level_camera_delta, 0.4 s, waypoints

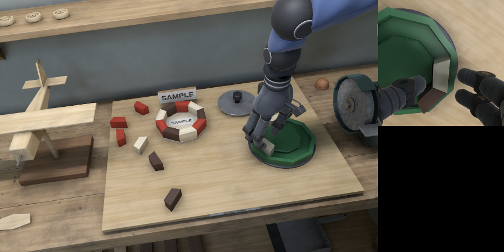R 166 634 611, -3 100 4, -81 0 -59, 40, tips 0 -31 176, 15 31 178, -15 31 178. Base. Camera 737, -5 69 72, 100 8 0

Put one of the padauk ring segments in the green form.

R453477520496508500502t500499500i500501500m500501500 B500500500
